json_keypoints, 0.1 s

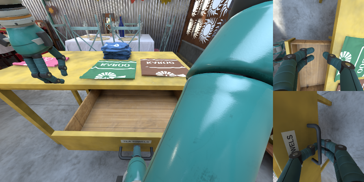R 300 0 687, 64 1 -76, -76 1 -64, 0, tips 0 -5 144, 12 5 145, -12 4 146. L 476 265 898, 17 0 -99, 99 0 17, 22, tips 0 20 145, 12 -19 146, -12 -19 146. Base. Head 0 38. Camera 196 1 1052, 79 0 -62, 0 -100 0
{"right": {"points": [222.7, -1.2, 778.6, 307.7, -0.3, 693.3, 292.4, -0.1, 680.4], "thumb": [0.0, -5.3, 144.1], "index": [11.5, 4.5, 145.2], "middle": [-11.5, 4.5, 145.7]}, "left": {"points": [456.5, 265.0, 1016.8, 497.2, 265.1, 902.0, 455.6, 265.2, 895.0], "thumb": [0.0, 20.1, 145.3], "index": [11.5, -19.2, 146.3], "middle": [-11.5, -19.2, 146.4]}, "base": [0.0, 0.0, 0.000], "head": [0.000, 0.665]}

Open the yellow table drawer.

{"right": {"points": [207.5, -4.1, 782.8, 289.7, -3.2, 694.8, 274.0, -3.2, 682.4], "thumb": [0.0, 15.5, 131.5], "index": [11.5, -10.8, 136.7], "middle": [-11.5, -11.7, 137.0]}, "left": {"points": [455.2, 264.4, 1017.6, 496.2, 264.5, 902.8, 454.4, 264.6, 895.7], "index": [11.5, -19.3, 146.2], "middle": [-11.5, -19.9, 146.1]}, "base": [0.1, 0.0, 0.000], "head": [0.000, 0.662]}
